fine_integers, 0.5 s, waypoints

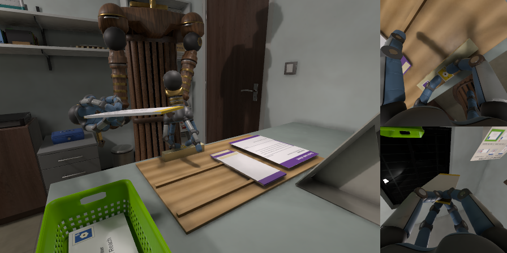R 732 -285 234, 87 47 14, -42 57 70, 5, tips 0 -13 177, 11 -3 176, -1 12 176, -12 1 176. L 628 -40 45, 26 4 -97, 18 -98 1, 24, tips 0 22 162, 120 0 175, 0 -21 162, -120 0 175. Base. Camera 1309 -275 330, -90 35 -26, 37 93 -2
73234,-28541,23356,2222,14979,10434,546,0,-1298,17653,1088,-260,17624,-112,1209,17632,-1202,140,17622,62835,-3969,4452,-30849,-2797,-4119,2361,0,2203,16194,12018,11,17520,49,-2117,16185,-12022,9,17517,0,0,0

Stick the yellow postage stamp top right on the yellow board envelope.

73233,-28520,23323,2220,14965,10439,0,-500,1602,15353,-2324,1957,14719,1288,-2691,14232,2589,-1858,14225,63395,-3653,8341,-30756,-2794,-4456,1990,0,2073,16134,12463,11,17258,80,-1920,16050,-12468,9,17254,-2,5,-2
